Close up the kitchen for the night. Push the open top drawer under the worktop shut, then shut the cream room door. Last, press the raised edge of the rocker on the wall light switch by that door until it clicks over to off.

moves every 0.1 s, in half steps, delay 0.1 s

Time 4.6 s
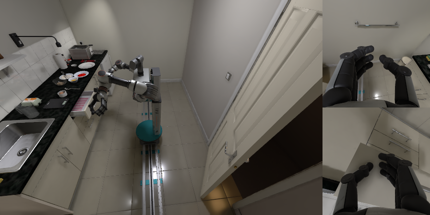C543 R276780611432573494544534417013t500484645i523514647m500514647r477516647e357691672 L400643387494538408400500506013t500517645i523486646m500486646r477486646e485631429

R411502492499502518500e477524460
R411502492499502518500r500495499e478526454 Le501502502
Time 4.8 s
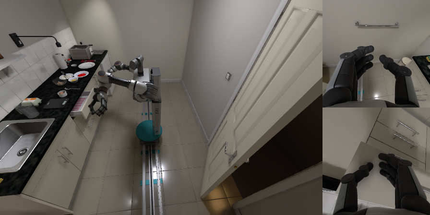C543 R266780611427568494541537417013t500484645i523514647m500514647r477515646e355694668 L400643387495537407400500505013t500517645i523486646m500486646r477486646e484631429

R413502491499500518500r500495499e478530451 L500500500
R413500491499500518500e479530446
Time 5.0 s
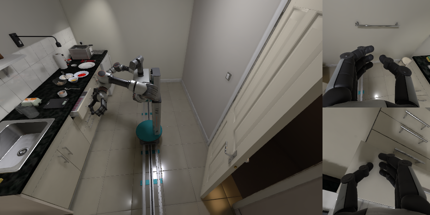C543 R257780609423563494539539416013t500484645i523514647m500514647r477514646e352697663 L400643387495537407400500505013t500517645i523486646m500486646r477486646e484632429

R416504491498500517500e482532443
R417502493498500517500e480536437
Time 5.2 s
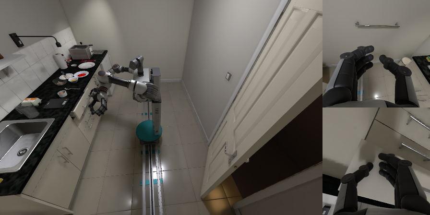C543 R247780608419558493536541416013t500484645i523514647m500514647r477513646e350700657 L400643387495537407400500505013t500517645i523486646m500486646r477486646e484631429

R427500493499502516500r500498500e484536439
R444500495500502513500e490526447
